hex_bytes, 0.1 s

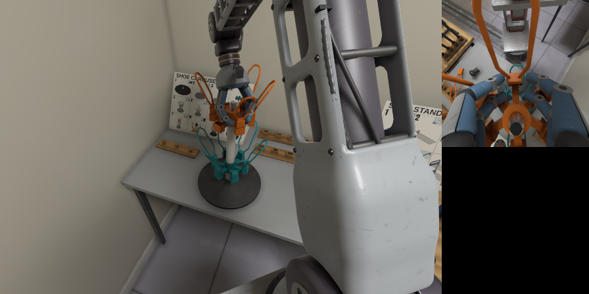R 50 372 505, 16 85 -51, -96 2 -27, 35, tips 18 -25 146, 18 25 147, -18 24 146, -18 -24 146. Base. Head -19 44. Camera 698, 0 69 72, 100 0 0

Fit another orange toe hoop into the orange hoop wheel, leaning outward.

800800800800800800B9980080080080080080080080E7FF800800800800800800800800
